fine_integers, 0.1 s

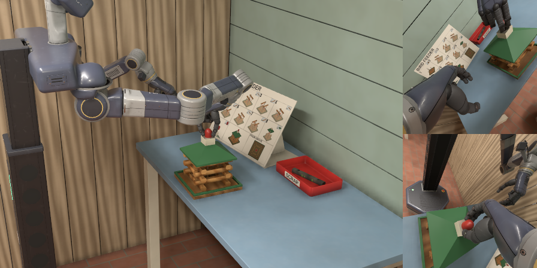R 532 -82 215, 0 0 -100, -71 70 0, 22, tips 15 27 125, 24 63 126, 6 65 126, -10 40 66, -22 39 59. L 456 163 226, 0 0 -100, -94 35 0, 60, tips 15 -9 124, 24 -84 126, 6 -85 126, -10 -40 66, -21 -39 59. Base. Camera -254 -1771 1021, 38 84 -40, 91 -41 1
53178,-8216,21452,12142,-28968,-66,2188,1519,2687,12506,2396,6289,12594,637,6461,12619,-975,4048,6572,-2172,3921,5905,45586,16320,22620,-17959,25753,-42,6009,1490,-927,12430,2398,-8408,12562,619,-8463,12572,-970,-4013,6599,-2114,-3914,5924,0,0,0

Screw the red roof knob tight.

53241,-8252,21412,12134,-28975,-55,432,1722,4884,11790,2198,5390,12280,537,5259,12184,-975,4048,6272,-2072,3921,5605,45605,16288,22617,-17958,25751,-33,6010,1500,-860,12425,2396,-8426,12562,614,-8514,12572,-973,-4019,6597,-2133,-3958,5888,-8,3,0
